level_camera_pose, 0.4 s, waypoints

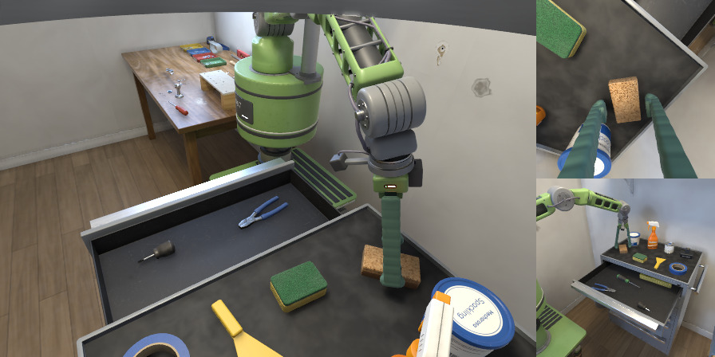R 258 504 394, 25 97 -8, 31 0 95, 86. Camera 1511, 1 62 79, 100 -2 0
R565626349525597492531500595086

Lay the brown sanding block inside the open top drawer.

R565631348525597492531500595086
